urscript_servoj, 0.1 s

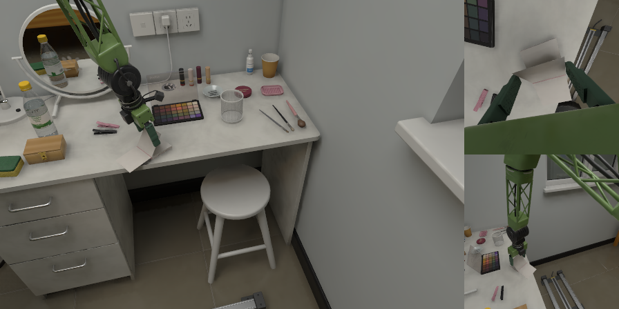R joints -5 52 114 2 3 0, 830 71 62, 19 2 -98, 5 -100 -1, 86. Torso joints 721. Base. Camera 517 -759 772, 45 57 -68, 78 -62 0
servoj([-0.0919, 0.9143, 1.9900, 0.0424, 0.0473, 0.0045])
rq_move(43)
set_torso([0.721])
set_base([0.000, 0.000, 0.0000])

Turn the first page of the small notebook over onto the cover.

servoj([-0.0929, 0.9041, 2.0895, 0.0050, -0.1912, 0.0371])
rq_move(49)
set_base([0.000, 0.000, -0.0002])
